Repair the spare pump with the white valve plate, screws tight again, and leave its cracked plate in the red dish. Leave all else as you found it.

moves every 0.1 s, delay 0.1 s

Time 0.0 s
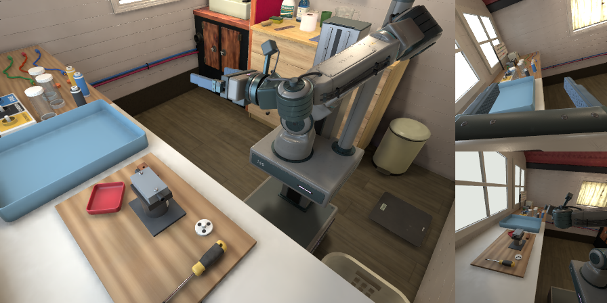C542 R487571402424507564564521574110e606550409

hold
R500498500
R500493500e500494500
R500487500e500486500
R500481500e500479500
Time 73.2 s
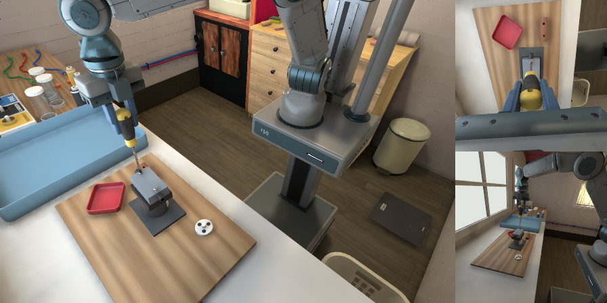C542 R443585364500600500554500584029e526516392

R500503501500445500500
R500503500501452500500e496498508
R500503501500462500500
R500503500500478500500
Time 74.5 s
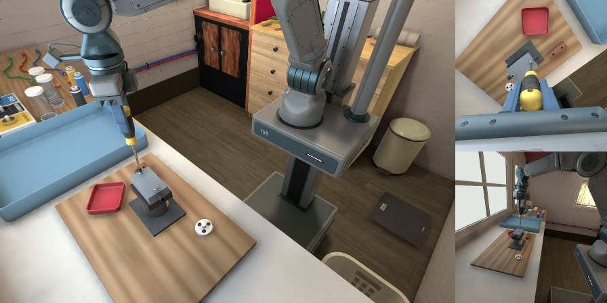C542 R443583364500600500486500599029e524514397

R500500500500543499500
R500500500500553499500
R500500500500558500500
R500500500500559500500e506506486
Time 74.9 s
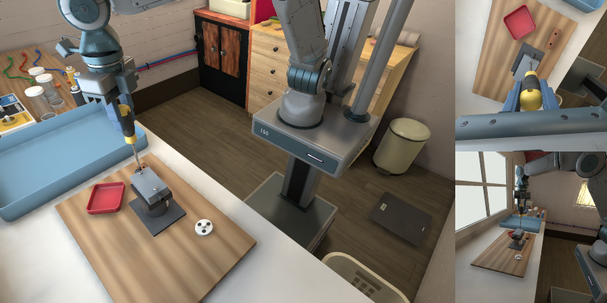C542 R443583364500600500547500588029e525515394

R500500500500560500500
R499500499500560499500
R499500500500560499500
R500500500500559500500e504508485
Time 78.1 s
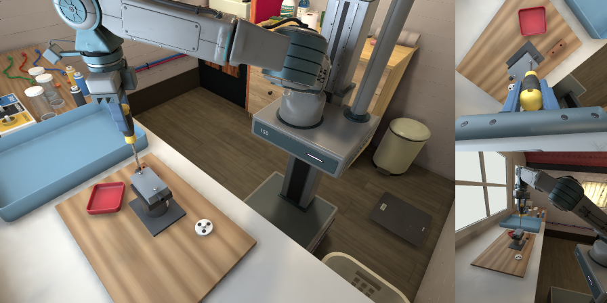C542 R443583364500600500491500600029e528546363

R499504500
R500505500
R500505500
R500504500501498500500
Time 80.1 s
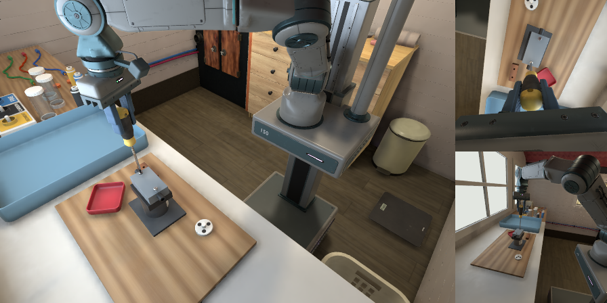C542 R442585364500600500480500402029e530529375

R500503500500440500500
R500503500500440499500
R500503500500440499500e497489513
R501503500500440499500
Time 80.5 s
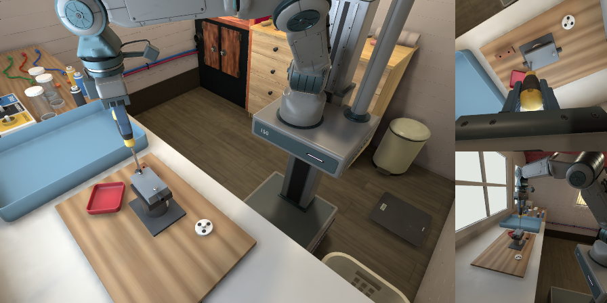C542 R442585364500600500559500420029e529523380

R501503500500440500500
R501503501500440500500e496491514
R501503501500440499500
R501503500501440500500
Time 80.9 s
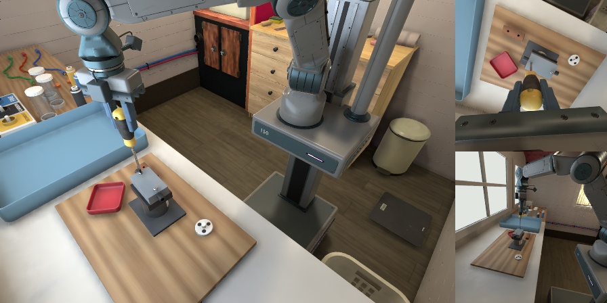C542 R443585364500600500600500490029e528519386

R501503500501440500500
R500503501500440500500e495494512
R500503501500440499500
R500503501500440500500
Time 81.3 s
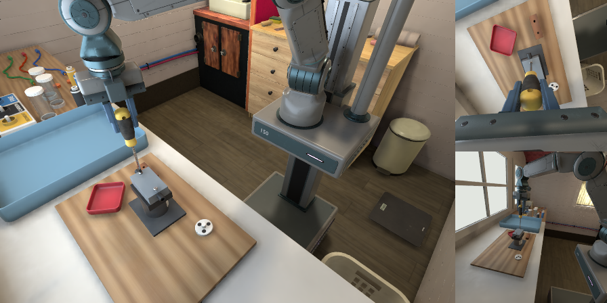C542 R443585364500600500574500567029e526516392

R500503501500440500500
R500503501500442500500e494495511
R500503500500449500500
R500503500501460500500
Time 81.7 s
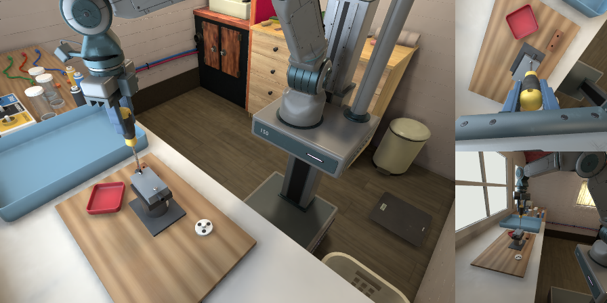C542 R443585364500600500504500600029e524514397

R500503500500477500500
hold
R500503500500498500500
hold
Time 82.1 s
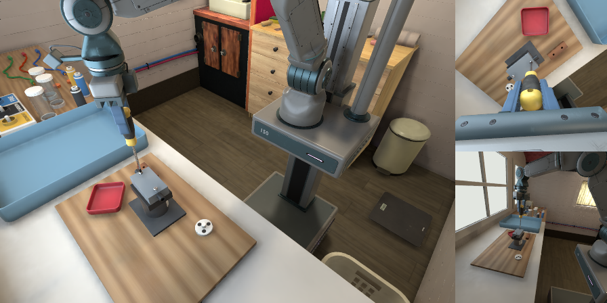C542 R443585364500600500484500599029e524513398

hold
R500501501
R500499501
R500496501
R500493500500503500500
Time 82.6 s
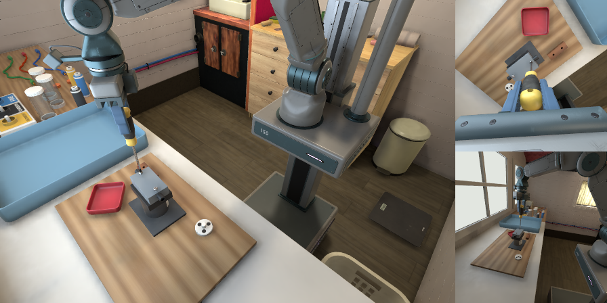C542 R443585364500600500483500599029e524513398

R500494500500514500500
R500497500500528500500
R500500500500543499500e504504489
R500500500500554499500
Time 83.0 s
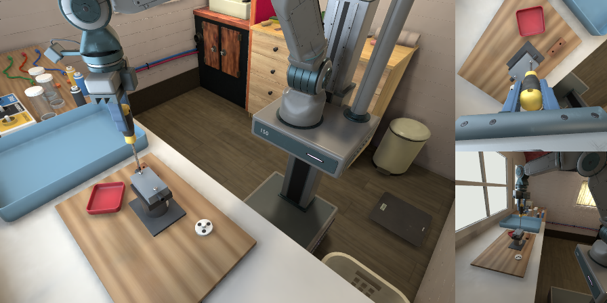C542 R443583364500600500510500600029e525514396

R500500499500559500500
R500500500500559500500e505506487
R500500501500559500500
R500500500500559499500
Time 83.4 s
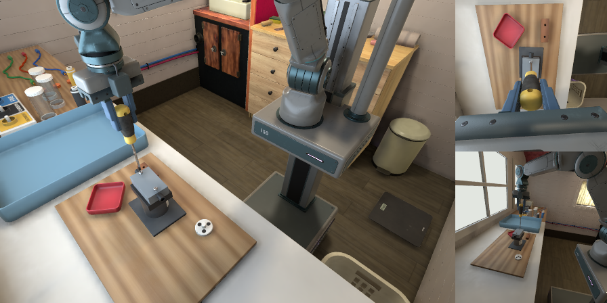C542 R443583364500600500579500561029e527516391

R499500500500560499500e504509485
R499500500500560500500
R500500499501560500500
R500500500501559499500
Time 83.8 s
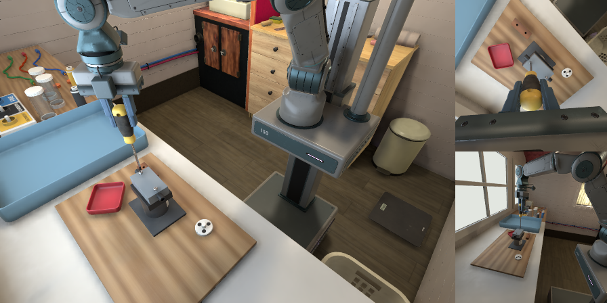C542 R443583364500600500598500482029e528520385

R499499500500559499500e503512486
R499500500500560500500
R500500500500560500500
R500499500500560500500e503512486
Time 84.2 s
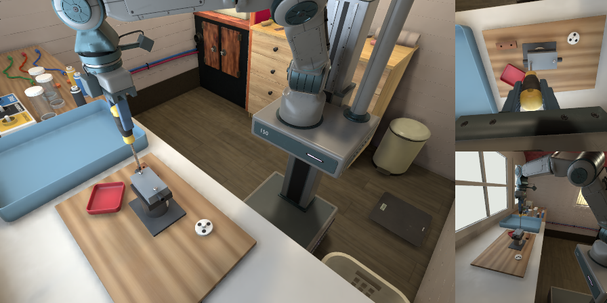C542 R443583364500600501553500415029e529524380

R499500501500559500500
R500500500500559500500e502514485
R500500500500560500500
R500499501500560500500
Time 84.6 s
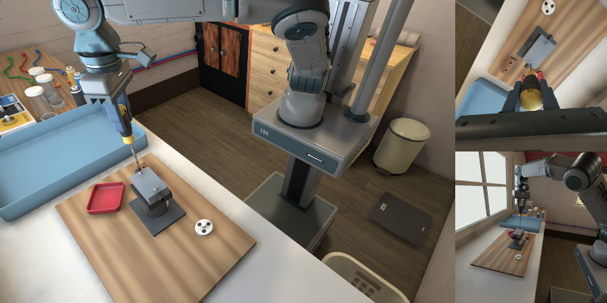C542 R443583364500600500472500404029e530529374

R500500500500559500500e500514488
R500500500500559500500
R501500500500560499500e499516488
R500499500500560500500
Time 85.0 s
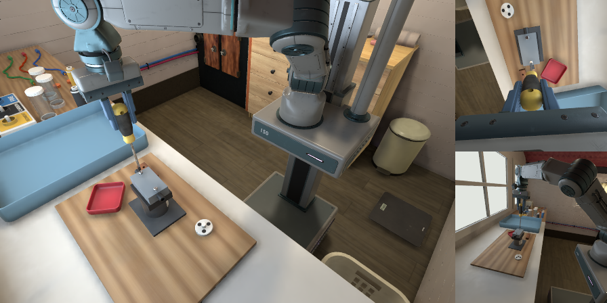C542 R443583364500600500410500456029e530535370

R500500500500560500500
R501500500500560500500e498514491
R500500501500560500500
R500500500500559500500
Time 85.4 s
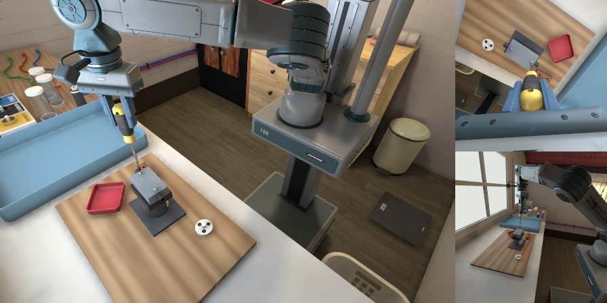C542 R443582364500600500407500538029e529541366

R500500500500559500500e497514493
R501500501500558500500
R500500500500551500500
R500500500500540500500e497509496
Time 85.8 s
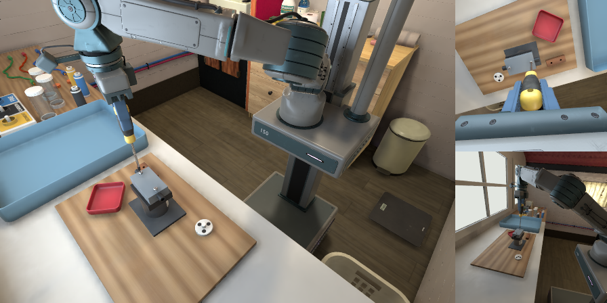C542 R443582364500600500464500593029e529545364

R500500500500523500500
hold
hold
hold
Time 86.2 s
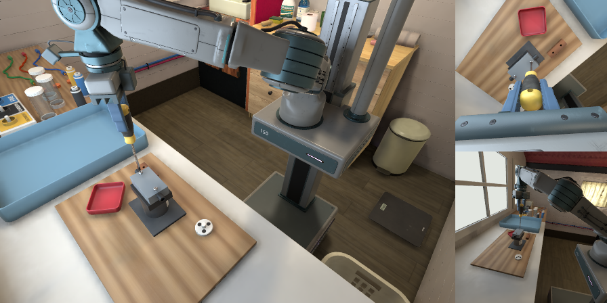C542 R443583364500600500491500600029e528547363

R500502500
R500504500
R500506500
R500505500500498499500
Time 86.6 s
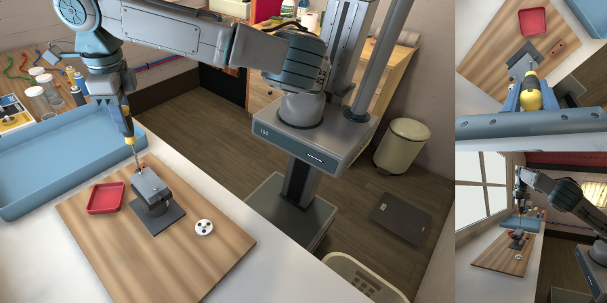C542 R443584364500600500491500600029e528547362

R500503500500487499500
R500501500500472500500
R500501500500456500500e503493503
R500501500500446500500
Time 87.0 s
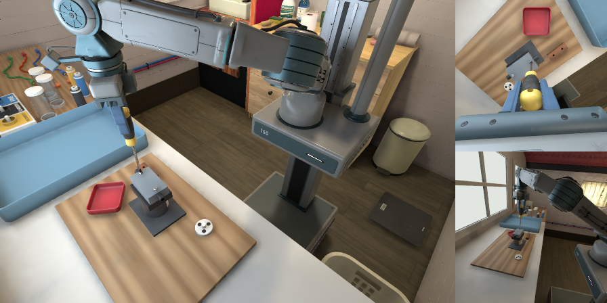C542 R443584364500600500466500594029e529545363

R500501500499442500500e502489505
R500501500499440500500
R499501499499440500500
R499501499500440500500e501486509
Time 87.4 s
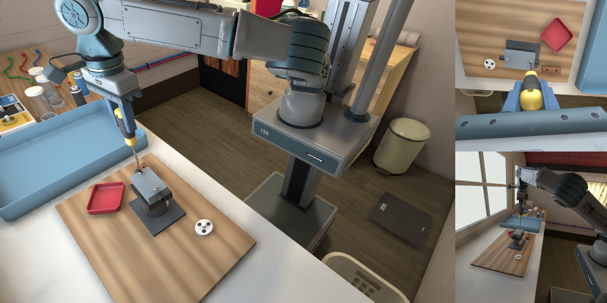C542 R443584364500600501408499540029e530540366

R499501500499441499500
R500501499499441499500e500487509
R500501499499440500500
R500501499499440500500e501487510
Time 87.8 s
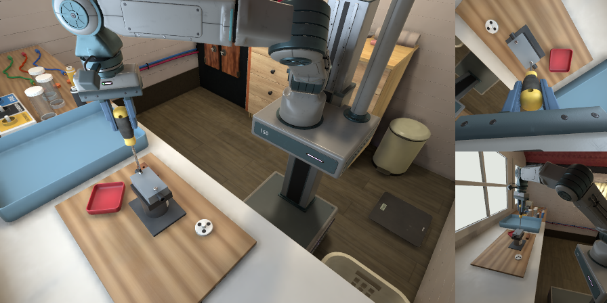C542 R442584364500600501409500459029e530535370

R500501499499440499500
R500502499499440499500
R500502500499440499500e499486512
R501502500499441499500
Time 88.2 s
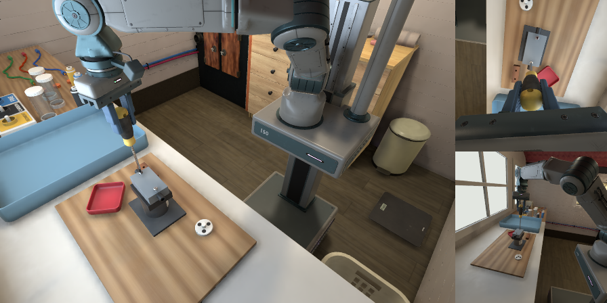C542 R442584364499600501470501405029e530529375

R501502500499441499500
R501502500500440499500e498488514
R501502500500440499500
R501502500500440499500
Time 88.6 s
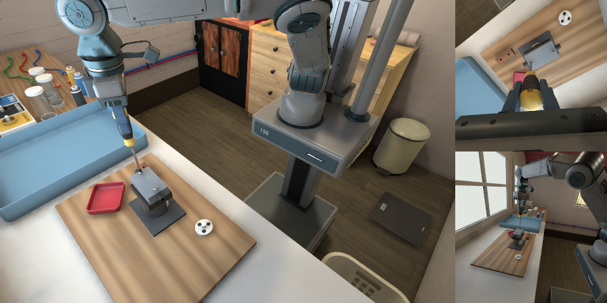C542 R443585364499600500551501414029e530524380

R501502500500441499500e496490514
R501502501500441499500
R501502500500440499500
R501502501500440499500e495492513
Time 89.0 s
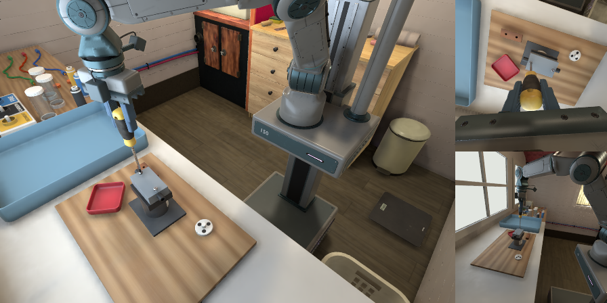C542 R443585364499600501598501480029e528519386

R501502501500441499500
R501502500500441499500
R501502501500440499500e494494513
R500502501500440499500
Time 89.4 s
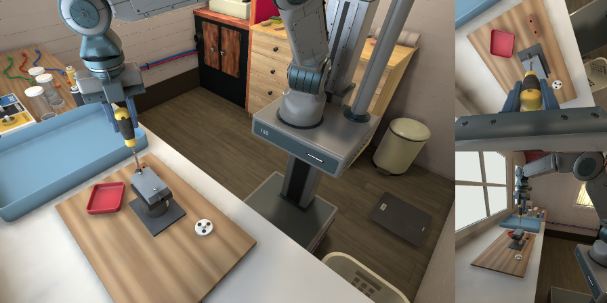C542 R443585364499600500580500559029e527516392

R500502501500441499500
R500502501500442500500
R500502501499450499500e496496510
R500502500500461499500
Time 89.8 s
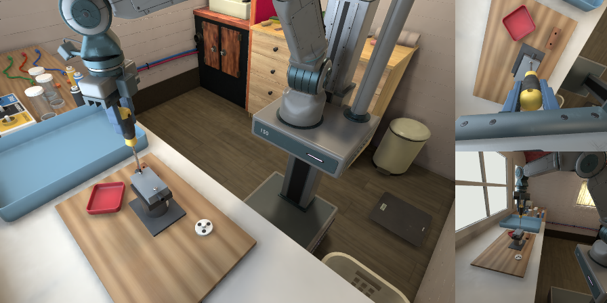C542 R443585364500600500511500599029e524514397

R500502500500477499500
R500502500
hold
hold
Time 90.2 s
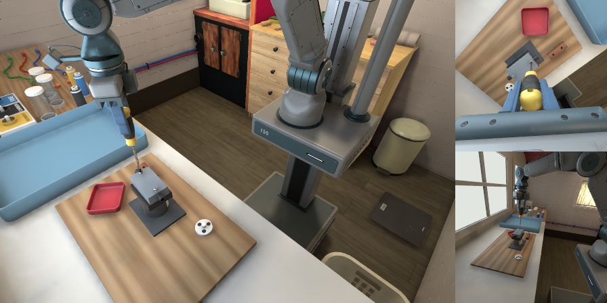C542 R443585364500600500483500599029e524514397

R500500500
R500499501
R500495501
R500493501500503500500
R501494501500513500500
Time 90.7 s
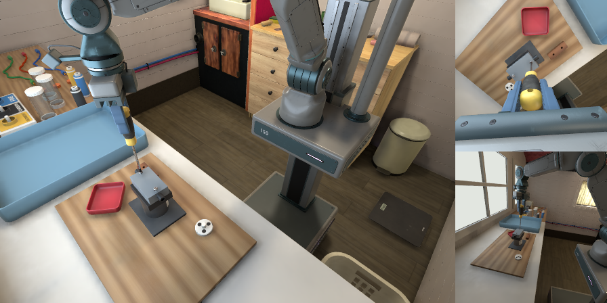C542 R443584364500600500484500599029e524513398

R500498500500526500500
R500499500500541500500
R500500500500550500500e505505488
R500500500500555500500
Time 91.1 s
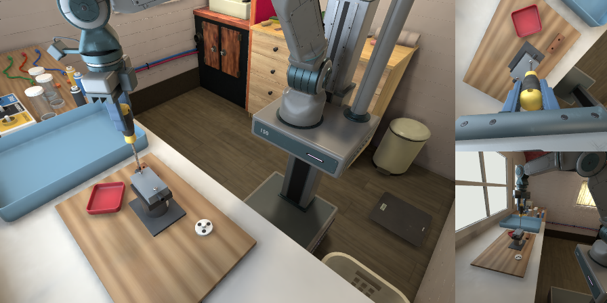C542 R443583364500600500526500597029e525514395

R500500500500556500500
R500499500500556499500
R500500500500556499500e504508486
R500500500500556499500
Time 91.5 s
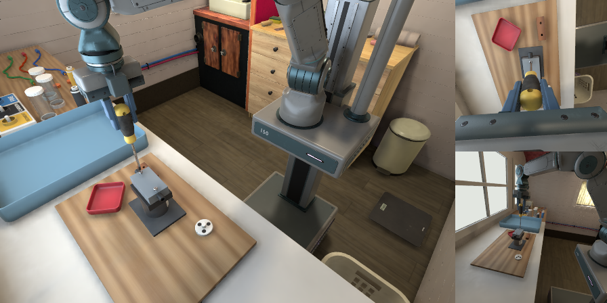C542 R443582364500600500586500550029e527517390

R500500500501556500500
R500500500500555500500e504508486
R499500500500555500500
R499500500500556499500
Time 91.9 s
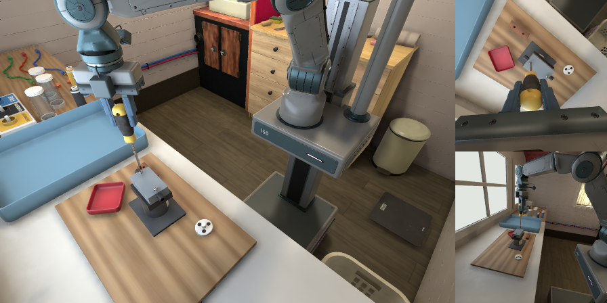C542 R443583364500600500597500475029e529520385

R499499500500556499500e502511486
R499500500500556500500
R500500499500554500500
R500500501500547500500
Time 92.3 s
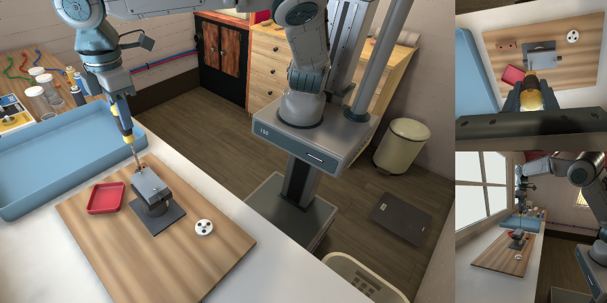C542 R443582364500600500551500414029e529524380

R500499501500537499500e501509491
R500500500500522499500
hold
hold
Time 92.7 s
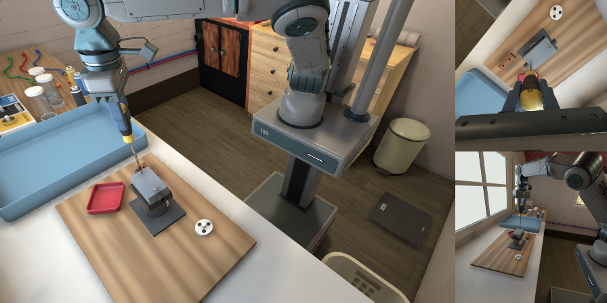C542 R443582364501600500509500400029e529527377

hold
R500500501
R499501501500500501500
R499503501
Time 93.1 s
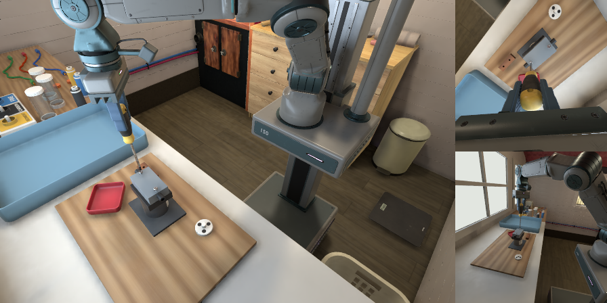C542 R442583364501600500509500400029e530526377

R500504500
R500505500
R500505500500498500500
R500503500500487500500
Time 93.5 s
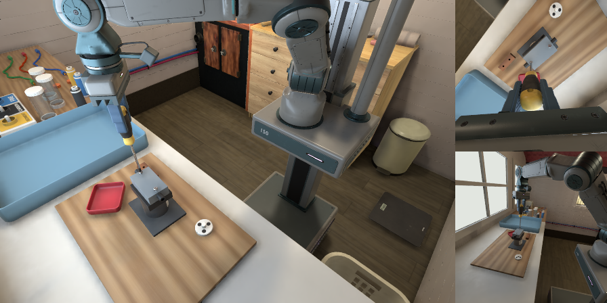C542 R442584364500600500509500400029e530527377

R500502500500474500500
R500502500500460500500e498493508
R500502500500451500500
R501502500501446500500
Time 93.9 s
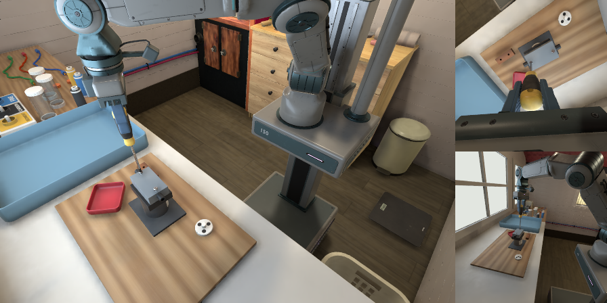C542 R442584364500600499548500412029e529524380

R501502500501444500500e498491512
R501502500500444500500
R501502500501444500500
R501502500501444500500e497492512
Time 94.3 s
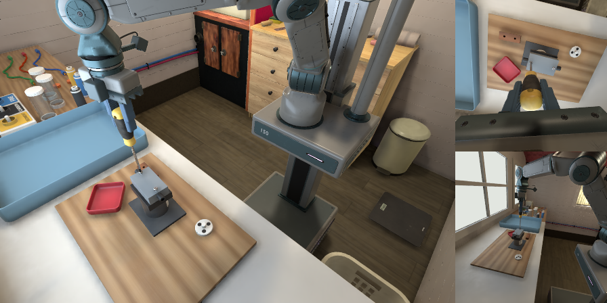C542 R443584364500600500595500470029e528519386

R501502500501444500500
R501502501500445500500
R501502501500445500500e496494512
R500502501500444500500
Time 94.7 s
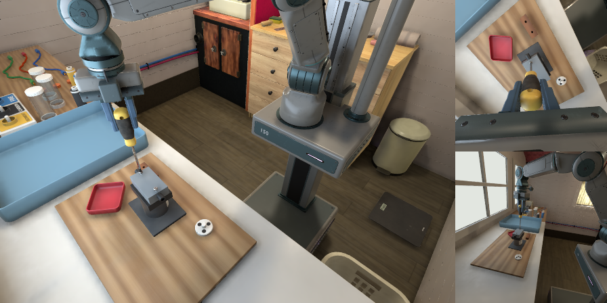C542 R443585364500600500589501545029e527516391

R500502500501444500500
R500502500501445500500
R500501501500446500500e496496509
R500501501500453500500
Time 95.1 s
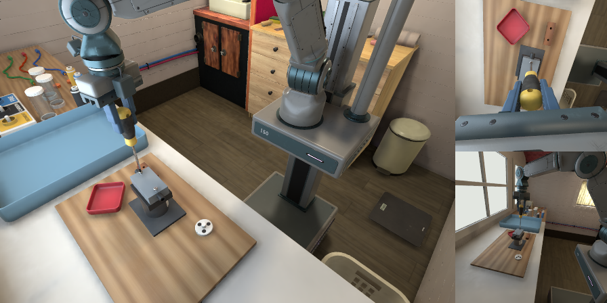C542 R443585364500600500532500595029e525514396

R500501500500463500500
R500501500500479500500
hold
R500501500500499500500
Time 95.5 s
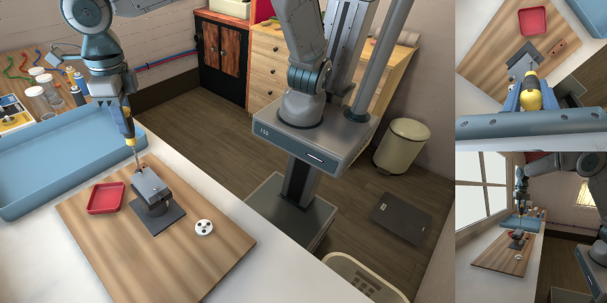C542 R443585364500600500489500599029e524514398

hold
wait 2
R500500500
R500497500
R500494500
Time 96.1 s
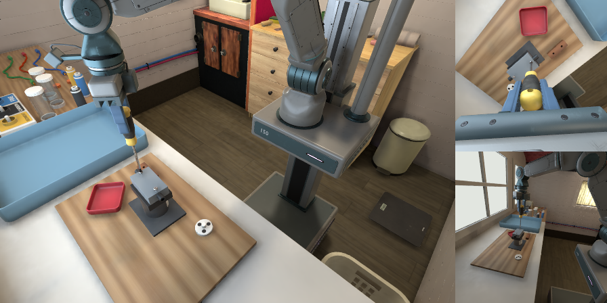C542 R443585364500600500488500599029e524514398

R500491500
R500491500
hold
hold
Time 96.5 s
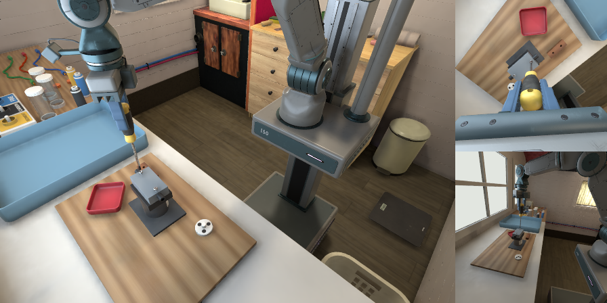C542 R443582364500600500489500599029e524513398

hold
R500494501
R500490500
R499490496499499503500
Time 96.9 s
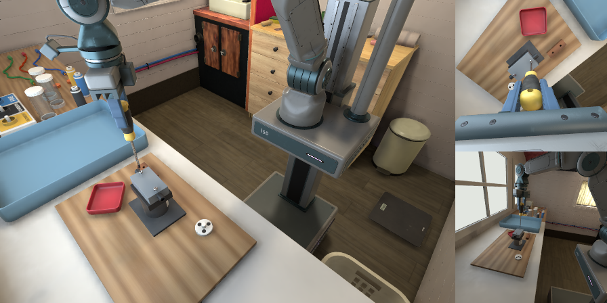C542 R443580364500600500489500599029e524513399

R499495491497499506500
R498497483495498510500
R497497478492498514500
R497497472491497516500
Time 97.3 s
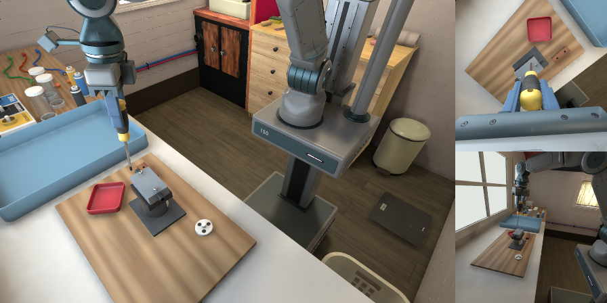C542 R442578358487599493486505599029e529510400

R499498470490497517500
R500502467490497518500
R502505465490497518500
R505509464490496518500
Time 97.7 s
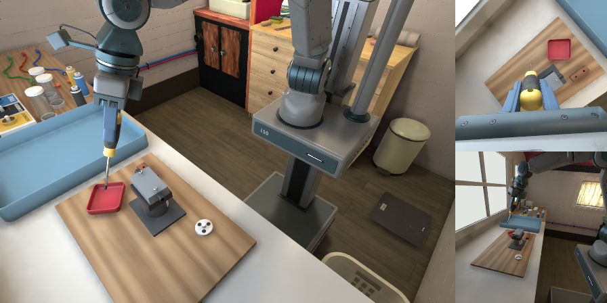C542 R442579345464591479479515597029e537506402

R508513464491496517500
R513520464491495517500e513498497
R517525463492494518500e512501492
R523531465493493518500
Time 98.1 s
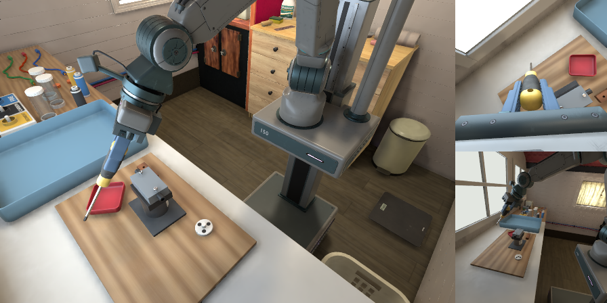C542 R446586331446576465468520593029e543505400

R528535467494492516500
R531539472495492515500
R532540478496492514500
R534541485498491514500e526521465
